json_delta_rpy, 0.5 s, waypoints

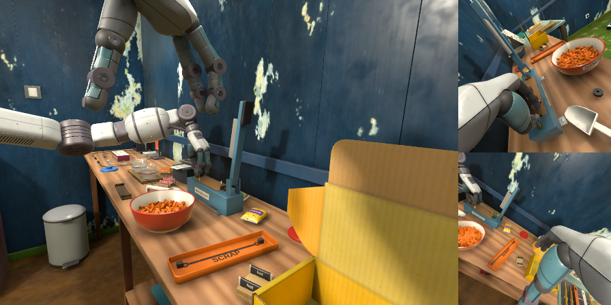R 577 -353 359, 0 0 -100, 100 0 0, 119, tips 21 -14 152, 30 130 154, 6 130 155. L 914 155 97, 0 -1 -100, -8 100 -1, 10, tips 22 -44 152, 34 -74 154, 9 -74 154. Base. Camera 472 -652 345, 58 79 -18, 81 -59 2

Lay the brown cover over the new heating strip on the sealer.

{"right": {"position": {"x": 0.2, "y": 0.3, "z": 0.0}, "thumb": {"thumb_x": -0.1, "thumb_y": 0.1, "thumb_z": 0.0}}, "left": {"position": {"x": 0.1, "y": 1.0, "z": 15.5}, "grip": 0.14, "thumb": {"thumb_x": -1.8, "thumb_y": 6.1, "thumb_z": 2.0}, "index": {"index_x": -0.1, "index_y": 0.8, "index_z": 0.4}}, "base": {"forward": 0.1, "left": 0.0, "turn_left": 0.0}}
